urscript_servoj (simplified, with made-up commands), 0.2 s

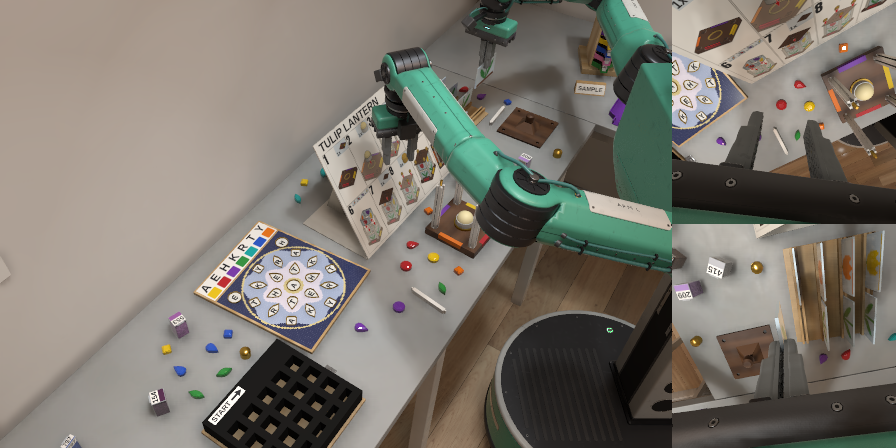R joints 107 96 -89 126 -81 106 -21, 368 -485 234, -1 0 -100, 79 -61 0, 2. L joints 106 2 -94 72 -74 92 -6, 606 -98 263, 0 1 -100, -97 -24 0, 40. Torso joints 587. Base. Camera 719 953 1176, 1 -68 -73, -100 -1 -1
right: servoj([1.8686, 1.6677, -1.5497, 2.1925, -1.4054, 1.8477, -0.3668])
right: rq_move(251)
left: servoj([1.8518, 0.0309, -1.6426, 1.2516, -1.2925, 1.6077, -0.1098])
left: rq_move(162)
set_torso([0.587])
set_base([0.000, 0.000, 0.0000])

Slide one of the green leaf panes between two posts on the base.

right: servoj([1.8901, 1.5501, -1.4818, 2.2362, -1.3008, 1.8881, -0.1841])
right: rq_move(255)
set_base([0.000, 0.000, 0.0001])
